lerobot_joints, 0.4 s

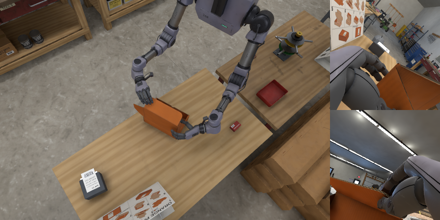R joints 18 5 84 97 -54 -67, 603 -63 1068, 38 80 -46, 45 27 85, 0, tips 15 42 124, 21 55 125, 5 54 125, -11 51 121, -29 49 110. L joints 20 9 73 80 -52 8, 617 134 994, 8 -97 -24, -99 -9 5, 62, tips 15 -7 125, 24 -84 125, 5 -84 125, -14 -85 122, -36 -85 109. Torso joints 589. Base. Camera 1067 305 2190, -38 -22 -90, -58 81 5
{"right_j1.pos": 17.6, "right_j2.pos": 4.9, "right_j3.pos": 83.8, "right_j4.pos": 97.0, "right_j5.pos": -54.0, "right_j6.pos": -66.5, "right_grip.pos": 0, "right_thumb_x.pos": 14.5, "right_thumb_y.pos": 42.5, "right_thumb_z.pos": 123.9, "right_index_x.pos": 21.1, "right_index_y.pos": 55.0, "right_index_z.pos": 125.2, "right_middle_x.pos": 5.0, "right_middle_y.pos": 53.6, "right_middle_z.pos": 125.5, "right_ring_x.pos": -11.2, "right_ring_y.pos": 51.3, "right_ring_z.pos": 120.6, "right_little_x.pos": -28.5, "right_little_y.pos": 49.3, "right_little_z.pos": 109.7, "left_j1.pos": 20.0, "left_j2.pos": 9.1, "left_j3.pos": 73.1, "left_j4.pos": 79.8, "left_j5.pos": -52.2, "left_j6.pos": 8.1, "left_grip.pos": 65, "left_thumb_x.pos": 14.5, "left_thumb_y.pos": -7.2, "left_thumb_z.pos": 124.7, "left_index_x.pos": 23.9, "left_index_y.pos": -84.0, "left_index_z.pos": 125.3, "left_middle_x.pos": 5.0, "left_middle_y.pos": -84.5, "left_middle_z.pos": 125.2, "left_ring_x.pos": -14.1, "left_ring_y.pos": -84.5, "left_ring_z.pos": 121.9, "left_little_x.pos": -36.0, "left_little_y.pos": -84.8, "left_little_z.pos": 108.9, "t1.pos": 589.3, "forward.pos": 0.0, "left.pos": 0.0, "turn_left.pos": 0.0}

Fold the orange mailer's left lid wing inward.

{"right_j1.pos": 17.8, "right_j2.pos": 4.7, "right_j3.pos": 83.5, "right_j4.pos": 96.6, "right_j5.pos": -54.1, "right_j6.pos": -66.2, "right_grip.pos": 0, "right_thumb_x.pos": 21.4, "right_thumb_y.pos": 83.0, "right_thumb_z.pos": 98.2, "right_index_x.pos": 19.1, "right_index_y.pos": 32.3, "right_index_z.pos": 113.8, "right_middle_x.pos": 5.0, "right_middle_y.pos": 40.0, "right_middle_z.pos": 118.3, "right_ring_x.pos": -11.2, "right_ring_y.pos": 46.4, "right_ring_z.pos": 118.9, "right_little_x.pos": -28.7, "right_little_y.pos": 49.9, "right_little_z.pos": 109.7, "left_j1.pos": 17.6, "left_j2.pos": 6.7, "left_j3.pos": 77.3, "left_j4.pos": 75.7, "left_j5.pos": -51.2, "left_j6.pos": 10.9, "left_grip.pos": 57, "left_thumb_x.pos": 14.8, "left_thumb_y.pos": -6.9, "left_thumb_z.pos": 124.4, "left_index_x.pos": 23.7, "left_index_y.pos": -77.2, "left_index_z.pos": 125.3, "left_middle_x.pos": 5.0, "left_middle_y.pos": -77.7, "left_middle_z.pos": 125.2, "left_ring_x.pos": -14.0, "left_ring_y.pos": -77.8, "left_ring_z.pos": 121.9, "left_little_x.pos": -34.2, "left_little_y.pos": -74.2, "left_little_z.pos": 108.9, "t1.pos": 589.2, "forward.pos": 0.0, "left.pos": 0.0, "turn_left.pos": 0.0}
